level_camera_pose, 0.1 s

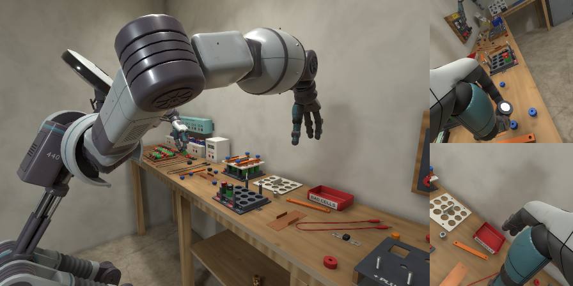R 304 152 787, 0 100 0, 70 0 72, 119, tips 21 -14 152, 30 130 154, 6 130 155. L -201 300 1316, 4 98 -18, -70 15 70, 10, tips 21 -39 152, 23 -83 154, 9 -56 79. Base. Camera 464, -1 20 98, 100 3 0
R576538447500600500570500572119t500500500i500500500m500500500 L450575579504598482430515570010t500500500i500500500m500500500 B500500500

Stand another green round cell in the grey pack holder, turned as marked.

L459575566497597476429515569000t504467486i506533487
